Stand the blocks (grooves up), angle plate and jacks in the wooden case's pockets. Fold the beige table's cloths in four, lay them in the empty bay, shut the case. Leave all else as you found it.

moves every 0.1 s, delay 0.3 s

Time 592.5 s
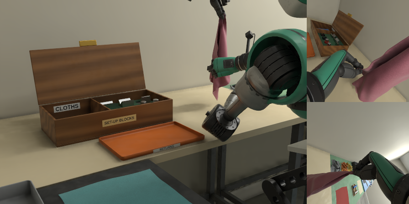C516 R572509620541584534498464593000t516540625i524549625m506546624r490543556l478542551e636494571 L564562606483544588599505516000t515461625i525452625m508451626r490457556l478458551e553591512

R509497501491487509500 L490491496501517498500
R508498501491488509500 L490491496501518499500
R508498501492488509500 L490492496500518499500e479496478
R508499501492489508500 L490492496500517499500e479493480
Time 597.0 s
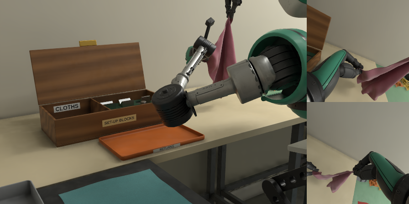C516 R581509621492599506457491590000t515540625i523548625m506547625r490543556l478542551e672501590 L553552601556543571579500438000t514461625i525452625m507451626r490457556l478458551e513566480

Le493469493
Le495470495
Le497471498
hold
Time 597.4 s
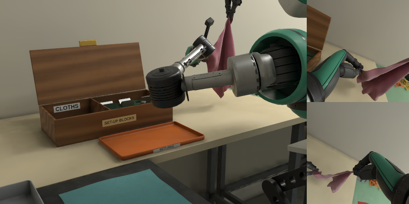C516 R581509621492599506457491590000t515540625i523548625m506547625r490543556l478542551e672501590 L553552601556543571578500438000t514461625i525452625m507451626r490457556l478458551e509552477

Le499490498
hold
hold
hold
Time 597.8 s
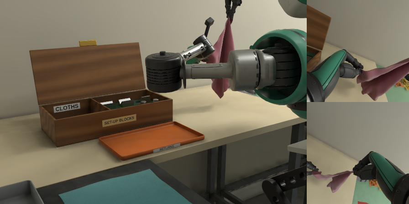C516 R581509621492599506457491590000t515540625i523548625m506547625r490543556l478542551e672501590 L553552601556543570578499438000t514461625i525452625m507451626r490457556l478458551e508542476

L500499500
hold
R501500500 L499498499
R502500500500499500500 L499498498499501501500
